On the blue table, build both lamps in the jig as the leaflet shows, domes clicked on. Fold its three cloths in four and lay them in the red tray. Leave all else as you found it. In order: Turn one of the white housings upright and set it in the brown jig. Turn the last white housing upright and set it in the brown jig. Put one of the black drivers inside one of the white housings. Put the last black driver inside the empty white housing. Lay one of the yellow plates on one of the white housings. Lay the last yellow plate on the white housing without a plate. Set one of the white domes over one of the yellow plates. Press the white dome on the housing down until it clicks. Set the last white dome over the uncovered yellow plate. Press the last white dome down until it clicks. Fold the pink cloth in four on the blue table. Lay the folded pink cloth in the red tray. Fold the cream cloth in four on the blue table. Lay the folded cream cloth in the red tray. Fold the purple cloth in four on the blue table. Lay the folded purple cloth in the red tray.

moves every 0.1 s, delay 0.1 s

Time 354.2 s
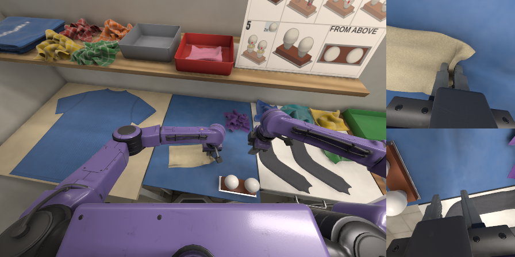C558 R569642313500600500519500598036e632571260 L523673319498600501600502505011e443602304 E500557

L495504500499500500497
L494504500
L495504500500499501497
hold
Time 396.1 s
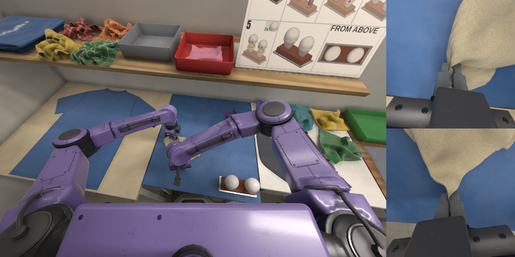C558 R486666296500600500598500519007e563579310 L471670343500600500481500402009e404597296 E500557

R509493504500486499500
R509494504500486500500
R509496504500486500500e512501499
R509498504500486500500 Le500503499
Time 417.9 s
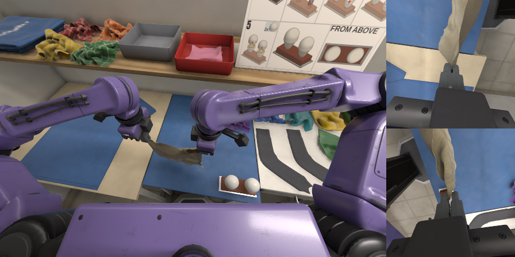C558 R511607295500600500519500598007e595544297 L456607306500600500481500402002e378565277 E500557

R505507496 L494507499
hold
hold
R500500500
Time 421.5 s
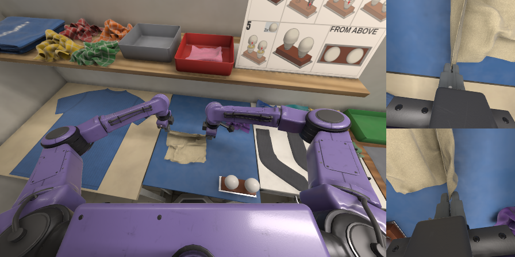C558 R524660339500600499519501598007e595579303 L463660350500600499481499402002e401593296 E500557

R506515529 L506516529e524510509
R505512526 L505512526e523508509
R504508521 L504507522e519504507
R503506515 L503505516
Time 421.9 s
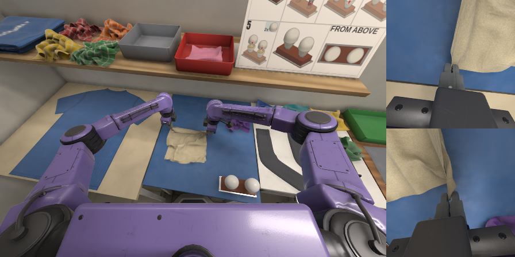C558 R526666350500600499519501598007e590583304 L466667361500600499481499402002e412596300 E500557

R502503508 L502503509
hold
hold
R500500500
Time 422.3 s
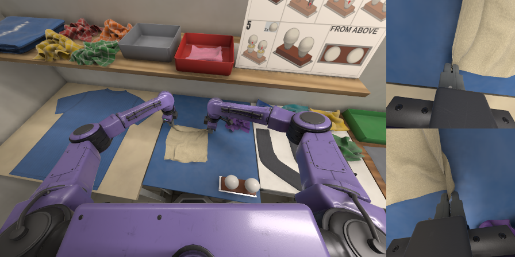C558 R526668353500600500519500598007e589584304 L466668365500600500481500402002e414597301 E500557

hold
R500499500
R500498498 L499498497
R500495495 L499495494
R499492491 L498491489
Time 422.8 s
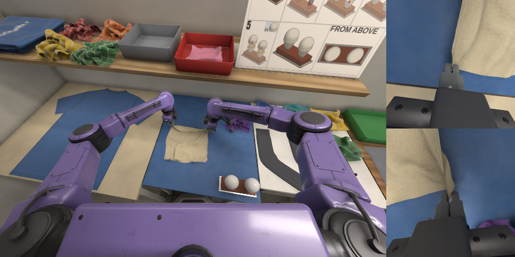C558 R526668352500600500519500598007e589584304 L466668364500600500481500402002e414596301 E500557

R498488488500499500500 L498488486500499500500
R498487484e509495497 L498486481
R497485482500498499500e509493497 L497485479500498500500
R497485480e510495496 L497485476
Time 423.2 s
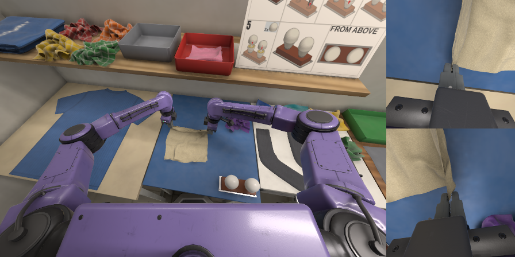C558 R526664348500600500518500598007e591582304 L466664359500600500482500402002e409595300 E500557

R497485479500498500500e509492497 L497486475499498500500
R497487478499498500500 L497487474
R497488478499498500500 L497488474499498500500
R497490477499498500500 L496489473e483495490
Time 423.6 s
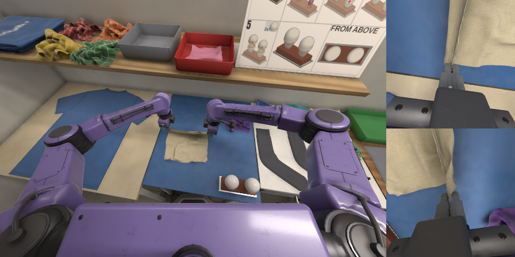C558 R525658340500600500515500599007e595578302 L464658349500600500485500401002e400591296 E500557

R497491476500498500500 L496491473500498500500e483496489
R497493476500498500500 L496494473500498500500e484499488
R496496476500498500500 L497496473500498500500
R496501476499498500500 L497500472499498500500
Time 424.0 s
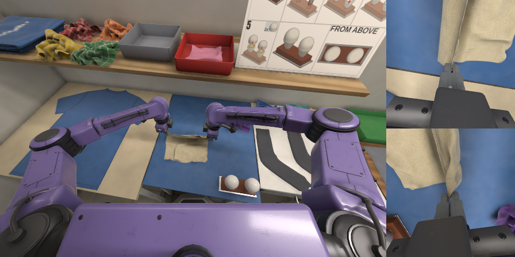C558 R524655332500600500513500599007e598576302 L463656341500600500487500401002e396591293 E500557

R496504476499498500500e505504497 L496503472499498500500
R497507476500498500500 L496507473499498500500
R497509477500498500500 L496509473500498500500
R497512478500498500500 L497512474
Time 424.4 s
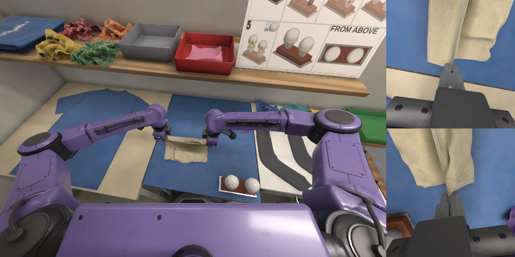C558 R522657323500600500511500599007e599577300 L462657330500600500490500401002e390590288 E500557

R497515480 L497514475500498500500
R497516481500498500500 L497516477e494508490
R498518482 L497517479499498500500e494509490
R498517484 L498517481e495509491
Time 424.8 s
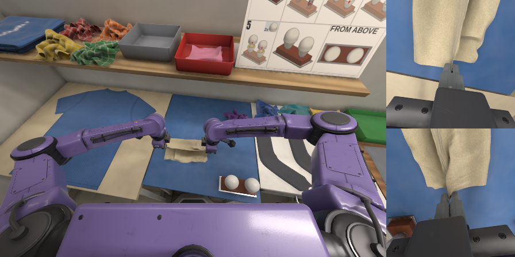C558 R522662317500600500509500600007e599579300 L461662322500600500491500400002e388591285 E500557

R498515486500499500500 L498516483500499500500e496506492
R498512489 L498513487e497504494
R499509492 L498509490e498503495
hold
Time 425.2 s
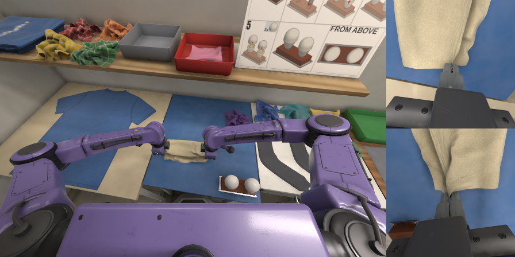C558 R521668312500600500507500600007e598583300 L460668316500600500493500400002e386594282 E500557

L500502498
hold
R500500500
hold
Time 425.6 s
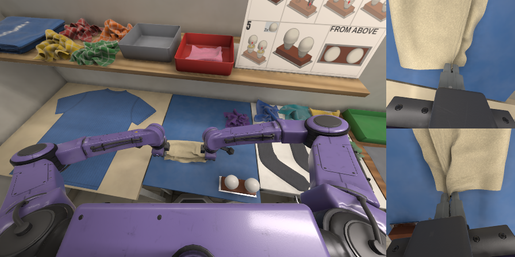C558 R521668312500600500508500600007e598583300 L460668316500600500493500400002e386594281 E500557

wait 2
R500501498 L499501498500499500490
R501502496500500500540 L499502497500499500540
R501502496500500500540 L499502496500500500540
R501502498500500500540 L499501498500500500540
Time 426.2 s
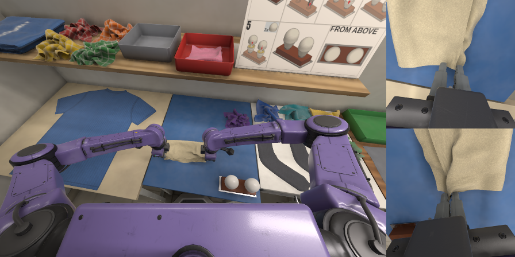C558 R521669311500600500507500600023e598583300 L460669315500600500493500400032e386594281 E500557

R500501499500500500532 L500501499500500500529
hold
hold
L500499500
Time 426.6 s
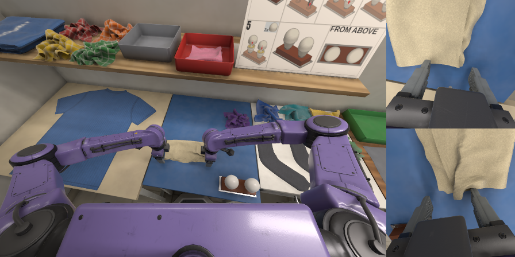C558 R521669310500600500507500600070e598583300 L460669315500600500493500400070e386595281 E500557

R500497500 L500496500
R500492500 L500492500
R500485500e504494499 L500485500
R501479500e507491498 L500479500
R507475500e511489495 L500474500
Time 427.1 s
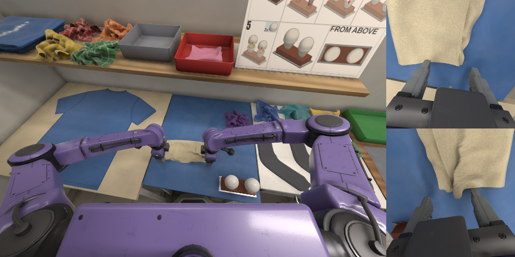C558 R521667310500600500507500600070e599582300 L460667315500600500493500400070e385593281 E500557

R513474499 L500475500
R513481499 L500482500
L500491500
hold
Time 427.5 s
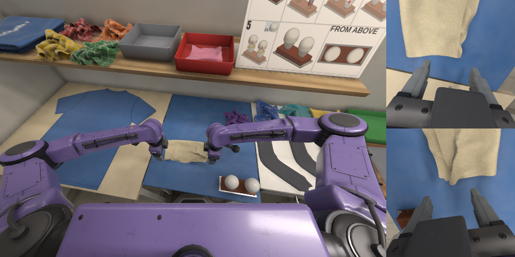C558 R524658310500600500507500600070e603577298 L460658315500600500493500400070e384589282 E500557

hold
hold
R495502504502500500500
R490504509504500500500
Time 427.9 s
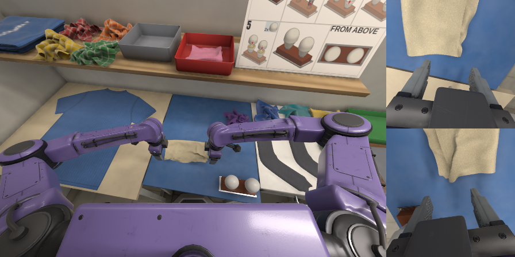C558 R525658310500600500507500600070e603577298 L460658315500600500493500400070e384589281 E500557

R482508517507500500500
R476510522508500499500
R472511525510500499500e471509515
R472510525510500499500e470509514
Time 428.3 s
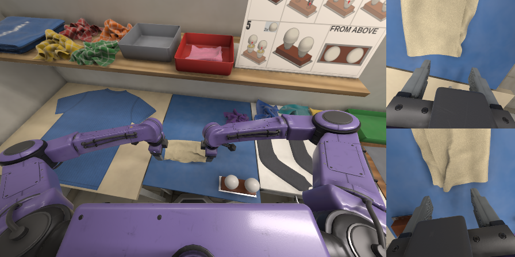C558 R518660316501600508508492599070e595579303 L460658315500600500493500400070e384589281 E500557

R476508521509500500500e476508510
R482507516507500500500e481507507
R490511509
R496516505
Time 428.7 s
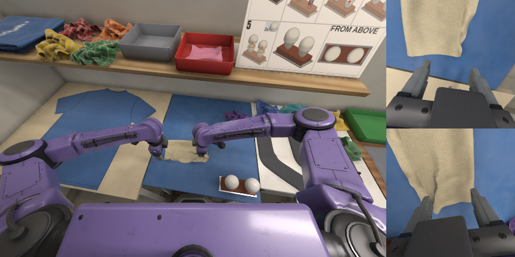C558 R511663323502599517507483598070e589581305 L460658315500600500493500400070e384589281 E500557

R499518501
R500516501
R500511500
R500507499
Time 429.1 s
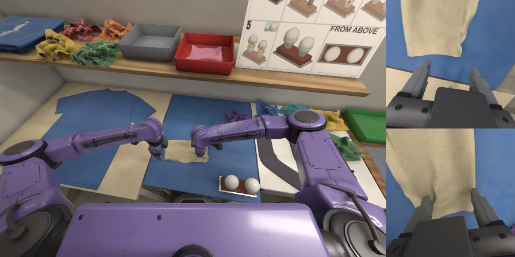C558 R510669324502598518507482598070e586584305 L460658315500600500493500400070e384589281 E500557

R500503498
R500501496
R500501493
R501501491
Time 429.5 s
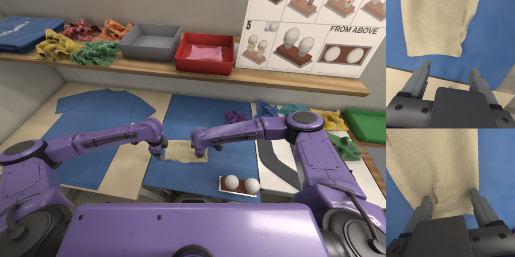C558 R510670324502598518507482598070e586585305 L460658315500600500493500400070e384589282 E500557

R501501490e504504498
R501501489e503504498
R501501490
R500501492
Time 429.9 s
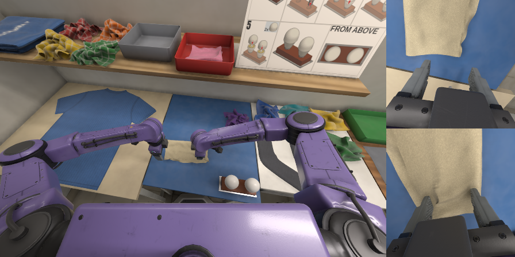C558 R510670320501598518507482598070e587585305 L460658315500600500493500400070e384589281 E500557

R500500495
R500497497
R502491499
R505483499
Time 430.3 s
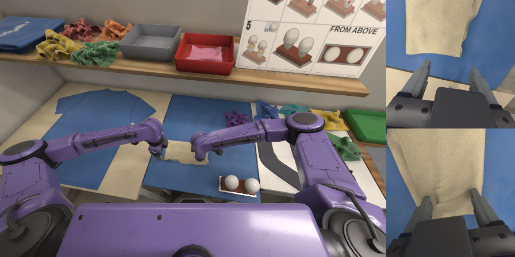C558 R510670318502598518507482598070e587585305 L460658315500600500493500400070e384589281 E500557

R514478494495501500500
R525477486490502501500e530486489
R532477482486502501500e537488484
R533478481485502502500e536487482
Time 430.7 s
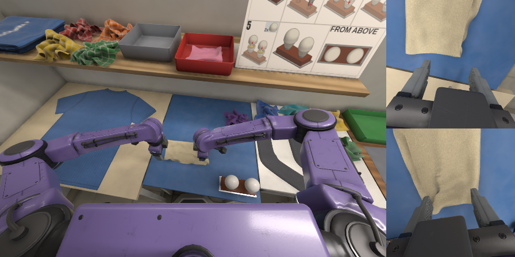C558 R514664317502599514508486599070e592581304 L460658315500600500493500400070e384589281 E500557

R523484487489502501500e524491487
R511492493e513495493
Re502499499
hold
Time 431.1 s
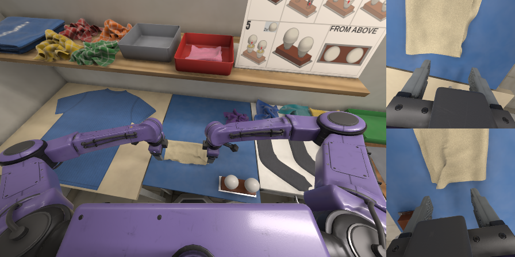C558 R522658311500600500511500599070e602578299 L460658315500600500493500400070e384589282 E500557

hold
R507499502500501500464 L503499500500498500469
R514499505500502500500 L506499500500495500500
R525498509500504500500 L511498501500491500500
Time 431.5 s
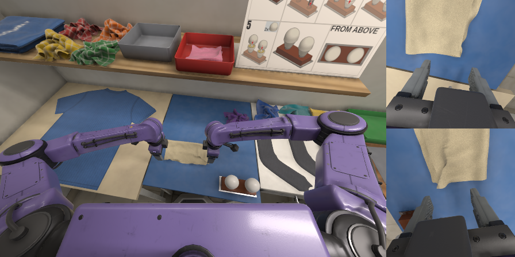C558 R524657312500600500512500599040e603577298 L460657315500600500494500400056e384589282 E500557

R533498512500506500500 L514498502500487501500
R542497515500508500500e530497475 L518497502500484501500e512503513
R547497517500509500500e531498471 L520496502500481500500e515504514
R549498520500510500500e529498471 L522496502500480500500e516502515
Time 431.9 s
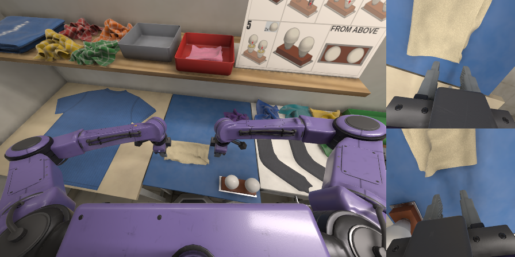C558 R535657316500600500519500598034e613575290 L465657316499600500510500401039e389590286 E500557

R549498523500510500500e524497473 L523496502500480500500e516502515
R547500526500510499500e519499477 L522497502500480500500
R546502529500510499500 L522496503500480500500
R545504531500510499500 L522496502500480500500
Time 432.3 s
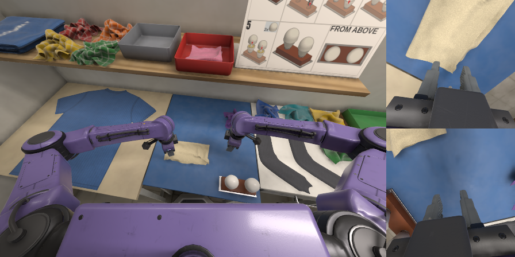C558 R552657325500600500531500595034e620575281 L473656316500600500535500406039e395591292 E500557

R544504532500510500500 L523497502501480500500
R544504532500510500500 L524499501501480500500
R543504532501509500500 L525500502500480500500e521502514
R540504529501509500500 L527501502500480500500e522505513
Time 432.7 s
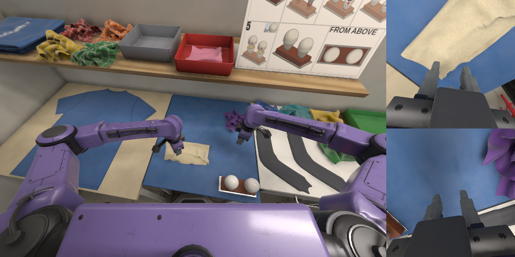C558 R566658334500600499541501591034e622575279 L480655317499600500554501416039e400590296 E500557

R536503526501508499500 L528502502500480499500
R528502520500506499500 L528503501500480499500
R520501515500504500500 L528504501500480500500
R511500509 L528504501500480500500
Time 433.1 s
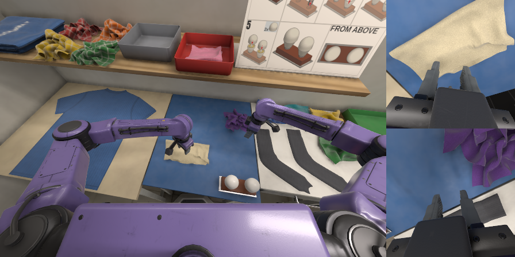C558 R580659345500600500550500587034e622575279 L491656318500600500575500434039e410590302 E500557

R505500504 L528503501501480500500e527501510
L528503501501481500500e526503508
L528504500500481500500e526503507
L529505500500480499500e528503506
